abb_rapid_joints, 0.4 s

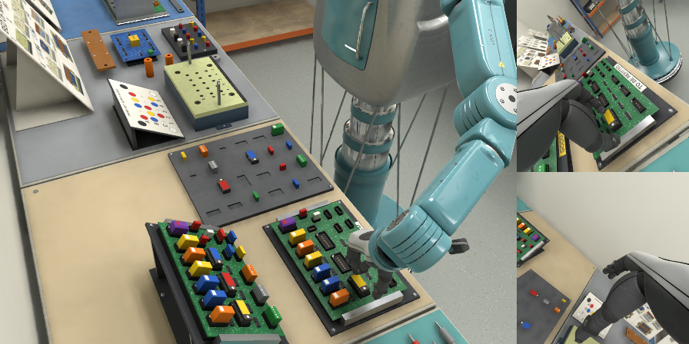R joints 123 2 -87 89 -101 92 -94, 467 69 393, 0 0 -100, 100 0 0, 96, tips 15 -12 123, 21 106 124, 4 106 125. L joints 44 60 -29 48 93 -96 -114, 405 542 55, 0 10 -99, 0 99 10, 28, tips 15 -17 124, 15 -76 125, 6 -43 73. Torso joints 330. Base. Camera 806 944 780, -32 -67 -67, -91 42 1
T_ROB_R: MoveAbsJ [122.7,1.8,-87.2,88.6,-100.6,92.2,-93.7], vmax, fine, tool0;
T_ROB_R: g_MoveTo 96.0;
T_ROB_R: Set_thumb [15.0,-12.0,123.1];
T_ROB_R: Set_index [21.2,105.6,124.3];
T_ROB_R: Set_middle [4.0,106.3,125.3];
T_ROB_L: MoveAbsJ [43.9,59.6,-29.1,47.8,92.7,-96.1,-113.6], vmax, fine, tool0;
T_ROB_L: g_MoveTo 27.6;
T_ROB_L: Set_thumb [15.1,-17.3,124.0];
T_ROB_L: Set_index [14.9,-76.4,125.4];
T_ROB_L: Set_middle [6.2,-43.4,73.4];
Set_torso [329.6];
Set_base [0.0,0.0,0.0];

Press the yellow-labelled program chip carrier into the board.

T_ROB_R: MoveAbsJ [122.6,1.5,-87.3,88.0,-100.6,92.1,-93.9], vmax, fine, tool0;
T_ROB_L: MoveAbsJ [46.4,57.5,-30.6,41.5,89.2,-94.8,-118.2], vmax, fine, tool0;
T_ROB_L: g_MoveTo 28.5;
T_ROB_L: Set_thumb [15.2,-17.1,124.0];
T_ROB_L: Set_index [14.9,-75.6,125.4];
T_ROB_L: Set_middle [6.2,-43.5,73.6];
Set_base [0.2,0.1,0.0];
